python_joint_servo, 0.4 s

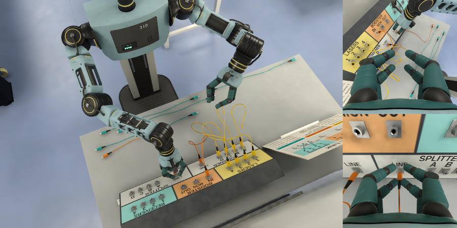R joints 68 7 -56 61 38 -83 131, 670 -56 101, 46 2 -89, 1 -100 -2, 14, tips 19 -15 131, 19 15 131, -19 9 129, -19 -11 129. L joints 60 46 -25 104 89 -91 75, 525 170 299, 35 -62 -70, -87 -50 0, 20, tips 19 18 131, 19 -18 131, -19 -18 131, -19 18 131. Torso joints 639. Base. Camera 825 -102 1075, -37 12 -92, 38 93 -3
right.servo_j([1.195, 0.127, -0.983, 1.064, 0.662, -1.442, 2.294])
right.gripper.move(0.014)
right.move_thumb(0.019, -0.015, 0.131)
right.move_index(0.019, 0.015, 0.131)
right.move_middle(-0.019, 0.009, 0.129)
right.move_ring(-0.019, -0.011, 0.129)
left.servo_j([1.042, 0.803, -0.431, 1.814, 1.557, -1.586, 1.316])
left.gripper.move(0.020)
left.move_thumb(0.019, 0.018, 0.131)
left.move_index(0.019, -0.018, 0.131)
left.move_middle(-0.019, -0.018, 0.131)
left.move_ring(-0.019, 0.018, 0.131)
torso.move(0.639)
base.move(0.000, 0.000, 0.000)

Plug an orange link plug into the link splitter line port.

right.servo_j([1.190, 0.132, -0.985, 1.078, 0.659, -1.443, 2.300])
right.gripper.move(0.015)
right.move_thumb(0.019, -0.016, 0.131)
right.move_middle(-0.019, 0.010, 0.128)
right.move_ring(-0.019, -0.012, 0.129)
left.servo_j([1.041, 0.804, -0.431, 1.816, 1.557, -1.586, 1.317])
left.gripper.move(0.001)
left.move_thumb(0.019, 0.012, 0.129)
left.move_index(0.019, -0.008, 0.128)
left.move_middle(-0.019, -0.008, 0.128)
left.move_ring(-0.019, 0.008, 0.128)
